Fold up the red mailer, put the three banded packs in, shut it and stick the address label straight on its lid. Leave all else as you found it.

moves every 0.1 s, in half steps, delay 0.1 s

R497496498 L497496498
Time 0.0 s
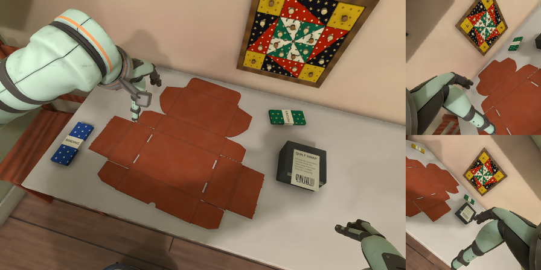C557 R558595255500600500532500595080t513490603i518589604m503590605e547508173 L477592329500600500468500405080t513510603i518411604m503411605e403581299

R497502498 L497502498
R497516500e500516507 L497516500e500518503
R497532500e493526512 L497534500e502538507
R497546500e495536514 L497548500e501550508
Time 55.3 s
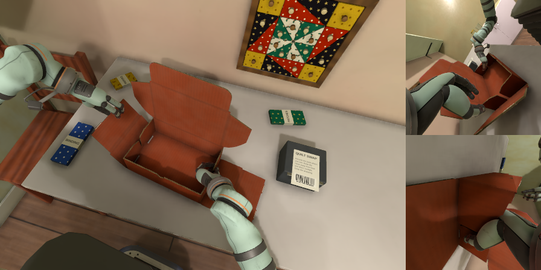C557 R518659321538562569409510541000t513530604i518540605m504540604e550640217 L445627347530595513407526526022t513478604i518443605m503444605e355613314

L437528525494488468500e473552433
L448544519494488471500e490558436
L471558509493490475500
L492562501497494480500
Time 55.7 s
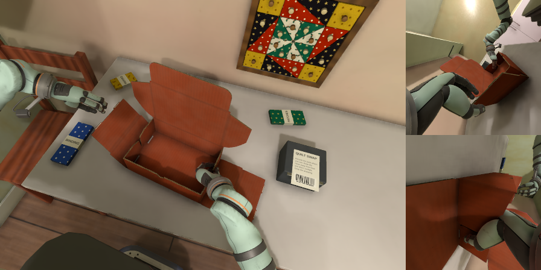C557 R518659321538562569409510541000t513530604i518540605m504540604e550640217 L433634352550586512414549516022t513478604i518443605m503444605e349624299

L501540498500498490500
L502512497
hold
hold
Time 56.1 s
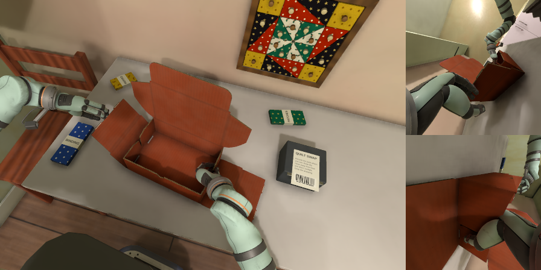C557 R518659321538562569409510541000t513530604i518540605m504540604e550640217 L433641352556582512417555514022t513478604i518443605m503444605e351632293

L511510496499510494500t500505500i500495500m500494500
L523518492498518489500t500511500i500489500m500489500
R501502498 L538504486502516491500t500512500i500488500m500488500
L547488480505512496500
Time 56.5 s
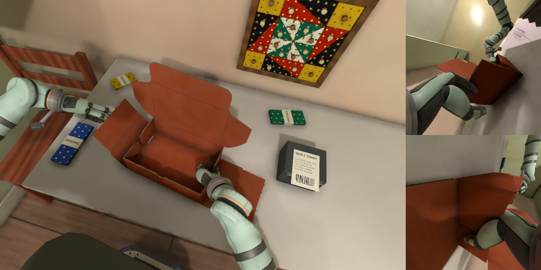C557 R518659321538562569409510541000t513530604i518540605m504540604e550640217 L437643351561579507422559520036t513485605i518436605m503436605e355633294

L551482475507508500500
L551482475507506500500
L549486477507506500500
L548490479507506500500
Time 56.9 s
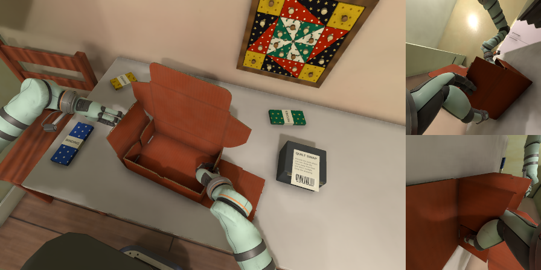C557 R518660321538562569409510541000t513530604i518540605m504540604e550640217 L448640346562578507423558528047t513491604i518431605m503431605e359635297

L543492479507502500500
L534496481506500502500m501499500
L530500483508498503500
L532502484506496505500
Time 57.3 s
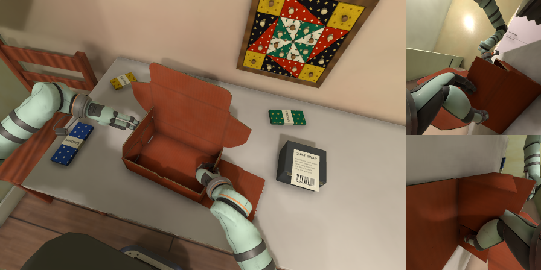C557 R518660321538562569409510541000t513530604i518540605m504540604e550640217 L456640342561579510423555532047t513491604i518432605m504430605e364636298

L533508482508496509500i500497501
L533518482513498512500i500496501
L530526487515498516500i500495501
L526530492516496519500i500495500m499500500
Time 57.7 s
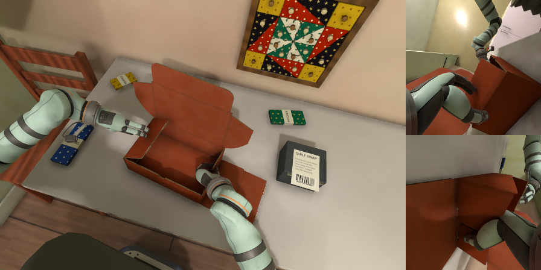C557 R518659321538561569409510541000t514531604i518541605m504540604e550640217 L463643339555582518419547534047t513491604i517432606m504430605e366638298

L520530497516498519500i500496500
L513528502516502519500
L509526504513502520500
L506520505511502516500i501501500
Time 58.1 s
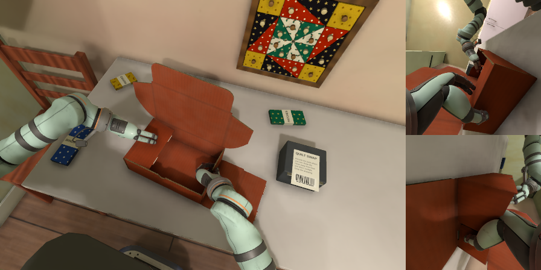C557 R518660321538561569409510541000t514531604i518541605m504540604e550640217 L466650340543586528413531539050t513491604i517427606m503430605e370638300

L503510502i501502500
L500504500502500504500e508504499
Li500503500
Li500503500
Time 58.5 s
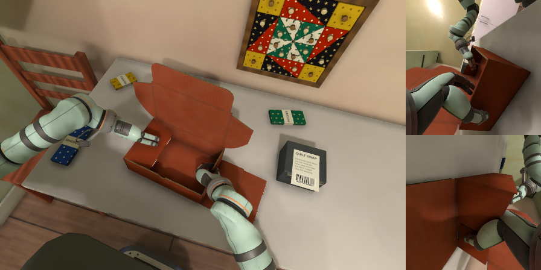C557 R518659321538561569409510541000t514531604i518541605m504540604e550640217 L467652340538587531412524540049t513491604i518427605m503430605e371638301

L500500500502500501500t500497500i500501500m500503500
L506504499505500504500t500495500i500499500m500505500
Rt502528486m500495497 L510510497508500506500m500505500
L506512499511500508500t500496500m501500500
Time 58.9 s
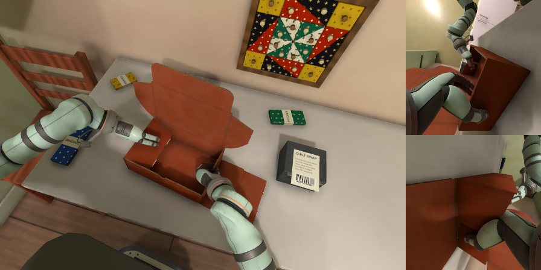C557 R518659321538561569409510541000t514531604i518541605m504540604e550640217 L468653340537587533411522541045t513488604i518427605m503433605e372638302

L500512500511500508500t501493499i500505500m501502499
L500512500511500508500
L500512500510498510500i500505500m500504500
L499512502508498509500t501494500i500505500m500504500
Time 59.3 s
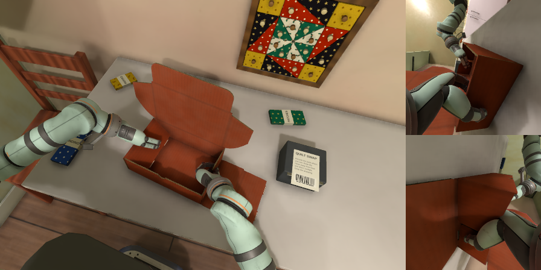C557 R518660321538561569409510541000t513531604i518541605m503540604e550640217 L468656341531586540410513542041t512486604i518430605m504434605e373638301

L499512502510500507500t501492499i500505500m500504500
L499514502511500508500t501491499i500505500m500504500
L499512502511500508500t501490499i500506500m500504500
L497506500t501489498i500506499m500504499
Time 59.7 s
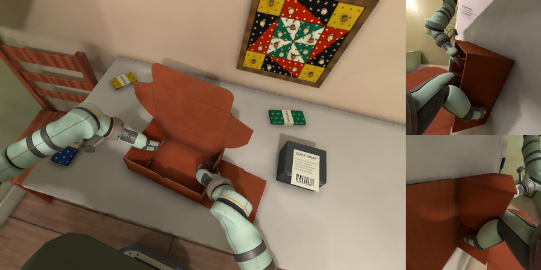C557 R518660321538561569409510541000t513531604i518541605m503540604e550640217 L467658342525584547410504542033t512482604i517434605m503438605e374639301

L497502500t501488498i500507499m500505499
L497502500t502488498i500507499m500505499
L497500500t502488497i500507499m500505499
L497498500t502487497i500507499m500506499
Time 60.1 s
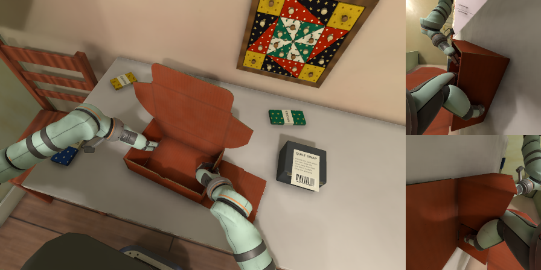C557 R518660321538561569409510541000t513531604i518541605m503540604e550640217 L466659342524584549409502542024t512477604i517439605m503442604e373639301

L497498500t502486496i500507499m500506499
L497498500t502485496i500508499m500506499
L494498501t503484496i500509498m500507498
L494498501t503483495i500511497m500508497
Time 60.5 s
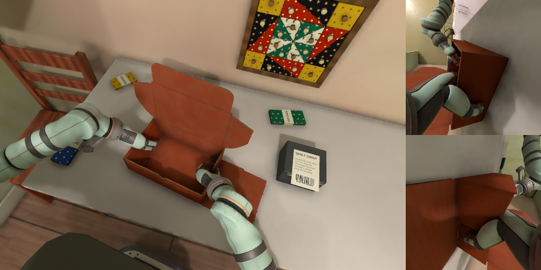C557 R518660321538561569409510541000t513531604i518541605m503540604e550640217 L466659342525584549410502543021t512475603i518440605m503443605e373639301

L496498502t503483494i500512497m500510497
L494498501t503483494i499513497
L493498502t503482494
L493498502t503481493i499514496m501511497
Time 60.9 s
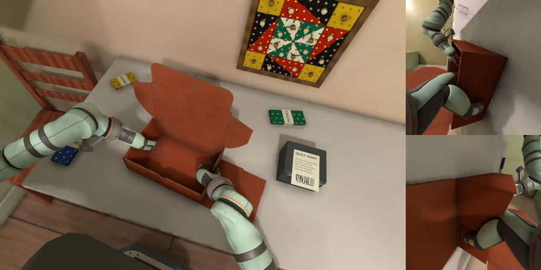C557 R518660321538562569409510541000t513531604i518541605m503540604e550640217 L465659343525584549410502543019t513473603i518441605m503443605e372638301

L493498502t503480492i500515495m501511496
L493498502
L493498502t503478491i500516495m501512495
L493498502
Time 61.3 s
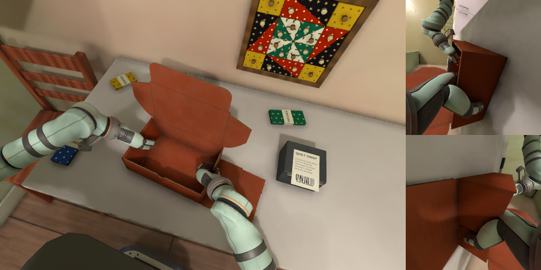C557 R518660321538562569409510541000t513531604i518540605m503540604e550640217 L464659343525584548410502543018t513473603i518441605m503443605e371638301

L493496502t503477490i499517495m500513495
L493496502
Lt503476489i499518494m500514495
Lt503476489i499517493m501514495
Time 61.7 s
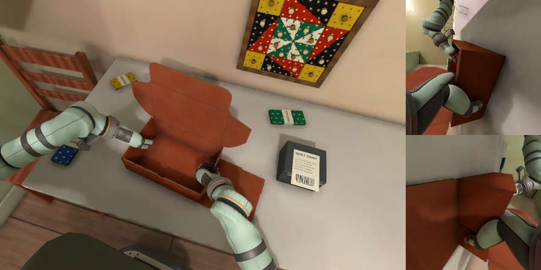C557 R518660321538562569409510541000t513531604i518540605m503540604e550640217 L463659343525584548410502543010t513469602i518445604m503446604e370638301

L497496500
Lt503478489i499513495m500511496
Lt502483493i499510497m500510497
Lt502483492m500510496
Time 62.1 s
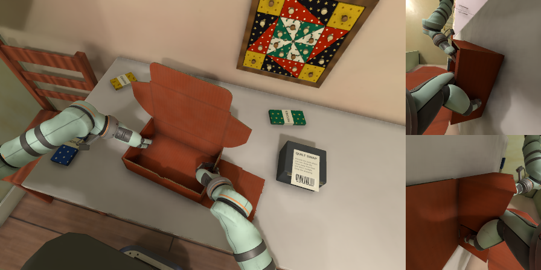C557 R518660321538562569409510541000t513531604i518540605m503540604e550640217 L463659344525584549410502543004t513466602i518450603m504450604e370638301

Lt503479489i499512495m500511495
Lt504476487i499515494m500513494
Rt501528486 L500498500i499515493
L500504500t503481491i500511496m500510496
L500510500t502485494i501508497m500507497
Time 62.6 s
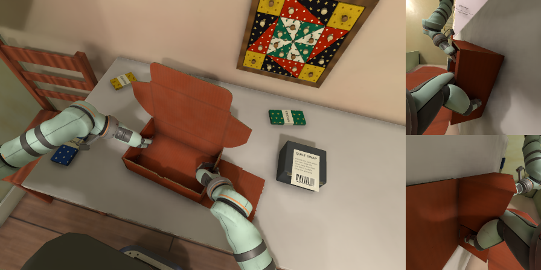C557 R518660321538562569409510541000t513530604i518540605m503540604e550640217 L463659344525584549410502543003t513466602i516450603m504450604e370638301

L501516498t502488495i501506498
L501524498t502490496i500504498
L501530498t503491497i500503499
L500530500t504490496m501503499e508514486
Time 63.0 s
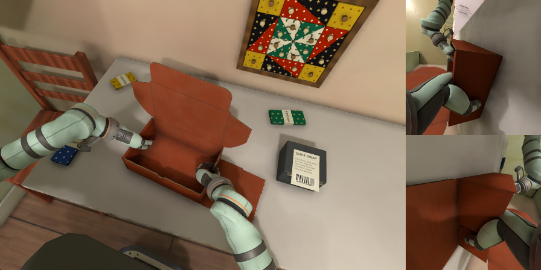C557 R518659321538562569409510541000t513530604i518540605m503540604e550640217 L463661343525584549409502542004t510468603i517451603m503451604e370638300

L500528500t504490496
L499526502t504490497i500502500
Li500501500
Lt504490497
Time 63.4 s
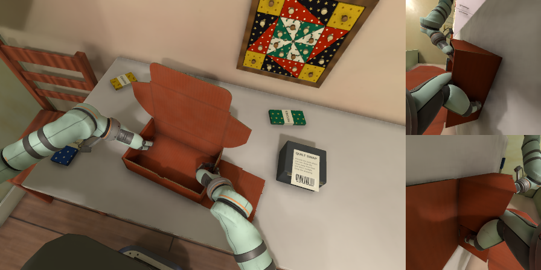C557 R518660321538562569409510541000t513530604i518540605m503540604e550640217 L463661343524585547409502542005t510469603i517451603m504451604e371639300

Rt501522491i498486494m501496498 Lt504487496i500503499
Rt500508497i499495498m500499499 L498516503508500503500t505479490i500509496m500506497
R500498503t500499500i500501500m500501500 L495510504509500504500t506477489i499510496m500507497
R502494501i501502501 L495504504509502504500t506476489i499512495m500509497
R502486501t500499499i501503501m500502500 L496498502508502506500
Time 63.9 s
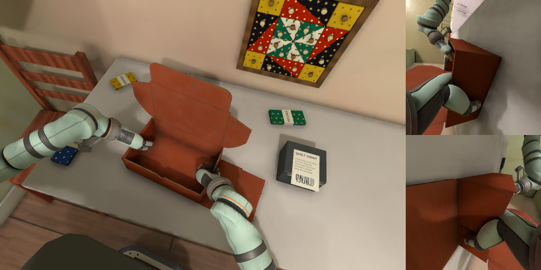C557 R518659321538562569409510541000t513528604i518540605m503541604e550640217 L463661343521585548409499541004t510467602i518451604m504450604e372638301

R500464500495500504500t500499499i500504501m500503500 L496498502m500510496
R498440496484502511500t500496499i500508500m500508500
R496422495476504515500t500489501i500515499m500514501
R499414494472504517500t500486501i500519500m500517501
